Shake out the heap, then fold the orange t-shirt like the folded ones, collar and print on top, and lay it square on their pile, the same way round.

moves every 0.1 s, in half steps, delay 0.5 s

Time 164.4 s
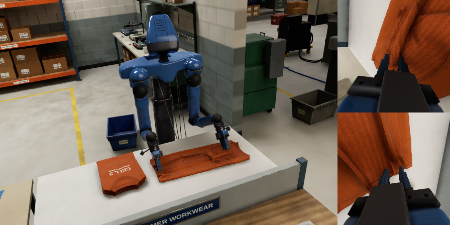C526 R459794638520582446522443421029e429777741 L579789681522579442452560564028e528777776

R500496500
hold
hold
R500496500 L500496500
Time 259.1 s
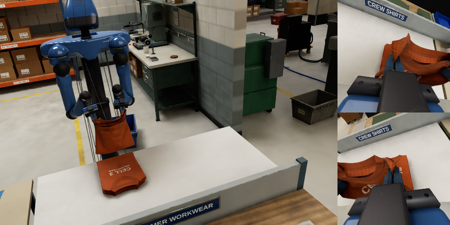C526 R362711659539557428409514462007e292729742 L406711677525557421409486462007e396729786

hold
hold
L500500500
hold
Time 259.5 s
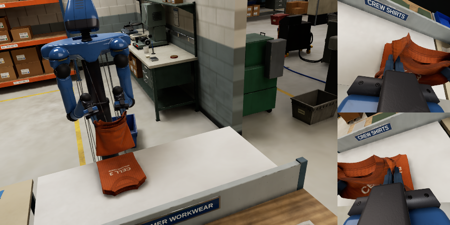C526 R362713659539557428409514462007e292730742 L406713677525556421409486462007e396730786

hold
hold
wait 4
R493500499 L492500497500500500500
R487500499500502500500 L487500495500502500500
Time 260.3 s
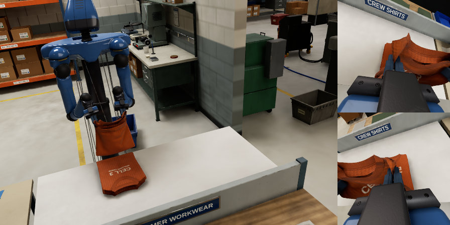C526 R362713659539557428409514462007e292730742 L406713677525557421409486462007e396730786

R484502498 L486502493
R486502497500502500500 L488504492500502500500
R488504499500504500500 L488504492
R493506499 L490504493500502500500
R495506498500502500500 L496504495500504500500
R495504498 L498506496
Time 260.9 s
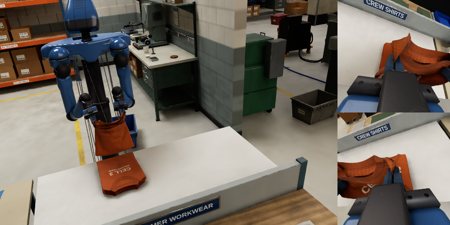C526 R360713659538557427408514463007e291730743 L404713676524557421408486463007e396730785

R497506499 L500508496
R500508500 L500508496
R501510497 L501510497
R502512495 L503512497
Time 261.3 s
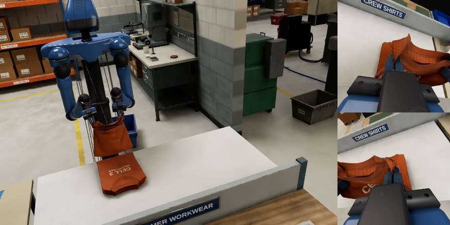C526 R358714658537557427407514465007e290730744 L401714675522557420407486465007e396730784

R503514492 L502512495
R503512492 L503512492
R504512489 L504512489
R505510487 L505510487
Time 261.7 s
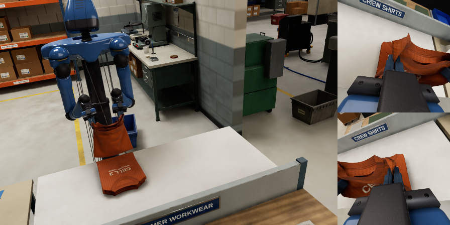C526 R357716658537557426407514465007e289730745 L402716674521557420407486465007e396730785

R505510482 L508510483
R508510479 L508510479
R510508474 L508510474
R510510474 L510510474
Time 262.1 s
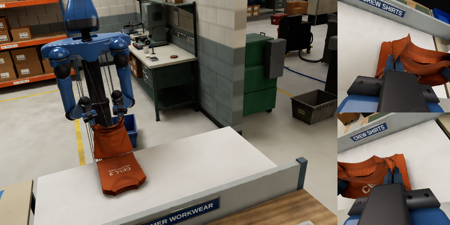C526 R358719656536557426407514465007e289730745 L402719672521557420407486465007e396730785

R510512474 L512510473
R509512472 L512510473
R508512473 L510514474503500501500
R510512474501500502500 L510514474
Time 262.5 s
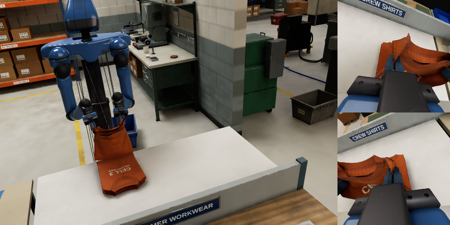C526 R360722651537557426407514465007e292730743 L404722667521557420407486465007e396730782

R511516471503500501500 L511516471503500501500
R510518469503500501500 L511518471503500501500
R510518469503500501500 L510518469503500501500
R510518469503500501500 L512518468503500501500
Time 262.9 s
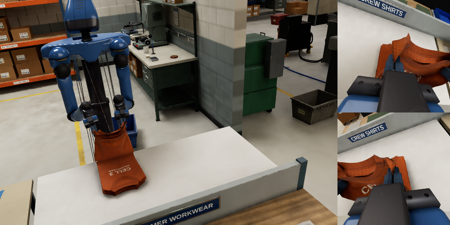C526 R362725645537557427407514465007e295730740 L406725661521557421407486465007e395730777

R510520469503498501500 L513518470503500501500
R511520471503498501500 L511520471505500502500
R511520471505500502500 L511522471505500502500
R509522472508500503500 L512522473508500503500
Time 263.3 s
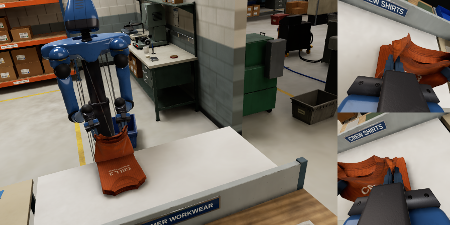C526 R365729638536559428407514466007e298730735 L409729654520559422407486465007e395730772

R509524472508498503500 L510524474508500503500
R510524474508498503500 L510524474508500503500
R508524474508498503500 L511524475508502503500
R508524474508498503500 L511524475508502503500
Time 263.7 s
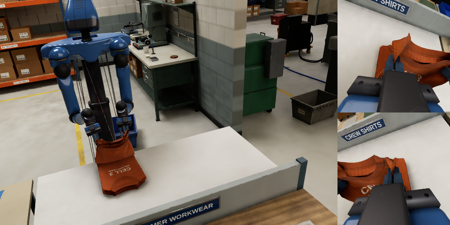C526 R367733631535562430407514466007e302729730 L412733648519562424407486465007e396729765

R507524475508498503500 L509524476508500503500
R507524477510498502500 L508524479508500503500
R508524479511498504500 L508524479511502504500
R506526480511498504500 L508526479511502504500
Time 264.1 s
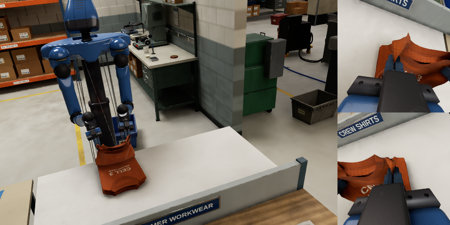C526 R369739625535567434407514465007e306728724 L414739642517567428407486466007e397728758

R506526480511498504500 L509526481511500504500
R507524482511498504500 L508526483511500504500
R506524484511498504500 L508524483511502504500
R505526482511498504500 L508524483511502504500
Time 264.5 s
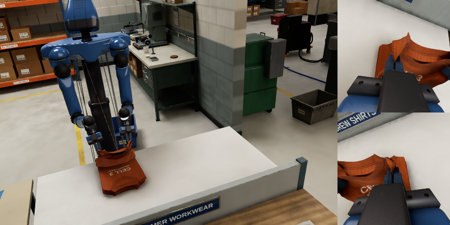C526 R371745619534572440407514465007e309726718 L416745636514572432407486466007e398726752

R505526482511498504500 L506526484512500503500
R504526485511498504500 L506528484512500503500
R504526485511498504500 L506526484511502504500
R505524487511498504500 L505522487509502505500
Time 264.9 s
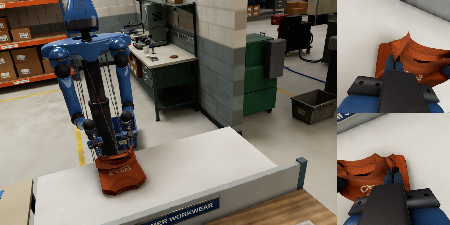C526 R373751615532578447407514465007e312724712 L418751632511578438407486466007e400724745

R503514492 L504514494505500502500
hold
hold
hold
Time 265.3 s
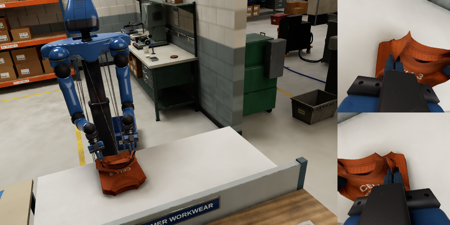C526 R374757611530583454407514465007e315721706 L419757628508583445407486466007e402720738

R499498503
hold
hold
hold
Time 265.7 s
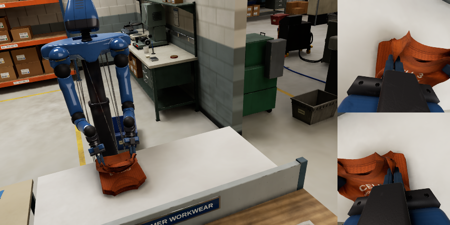C526 R374759610529585456407514465007e316720704 L420759627507585447407486465007e402719736

hold
hold
hold
hold
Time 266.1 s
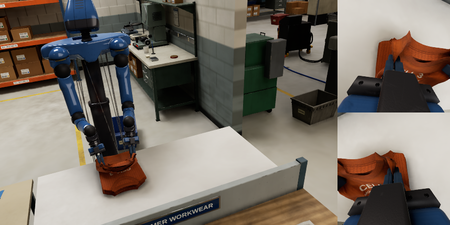C526 R374759610529585456407514465007e316720704 L420759627507585447407486465007e402720736

hold
hold
hold
hold
hold
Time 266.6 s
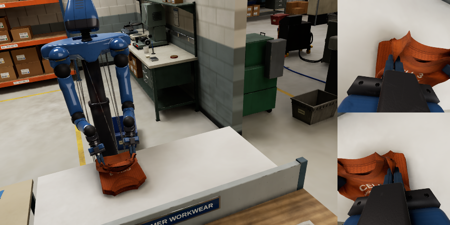C526 R374759610529585456407514465007e316720704 L420759627507585447407486465007e402720736

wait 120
R501506497503500503500 L503506497504500500500
R501512493508500503500 L506512493508500503500
R503514492508498503500 L506514493509500505500
R503514492508498503500 L506514493508502503500
R503514492508498503500 L504514494508502503500
R503514492508498503500 L504514494508500503500
R501514493508498503500 L504514494510500502500
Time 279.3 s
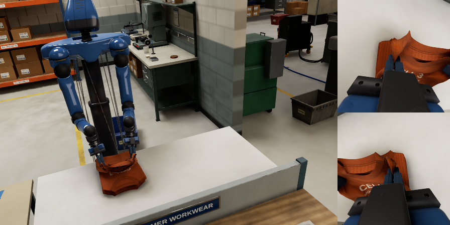C526 R374760610528586457407514465007e317719702 L420760627506586449407486465007e403718734

R500514491508500503500 L506514493510500502500
R501514493509500505500 L506514493508500503500
R503514492508498503500 L506514493508502503500
R503514492508498503500 L506514493508502503500
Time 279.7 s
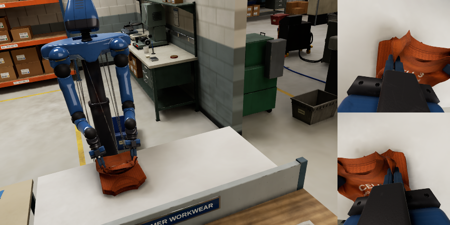C526 R375763608527589463407514465007e319716698 L421763625503589455407486466007e405716730

R501514493510498502500 L504514494508500503500
R503512492508498503500 L504512494508500503500
R502512495508498503500 L504512494508500503500
R501506497 L503506497505500502500
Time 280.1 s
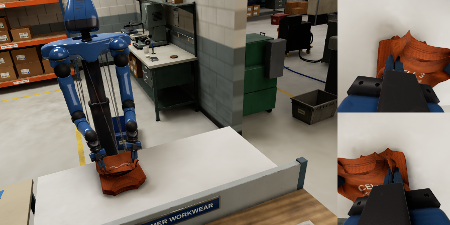C526 R376766606525592469407513466007e322712693 L422767624501592461407486465007e406712724

hold
R499500503
hold
hold
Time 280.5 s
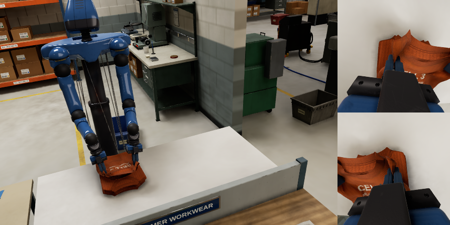C526 R376770604523594476407514465007e324707688 L423770622498594466407486465007e408707719

hold
hold
hold
hold
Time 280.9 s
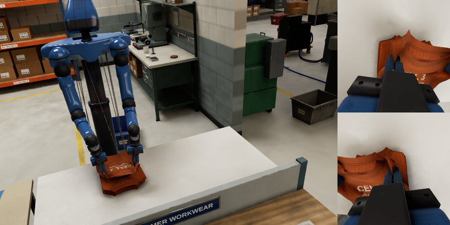C526 R376770604523595477407514465007e324707687 L424770622497595468407486465007e408706718

hold
R500504500 L501504502
R500516500e502516499 L501518502e500518500
R500532500e502534499 L500534500e500534500
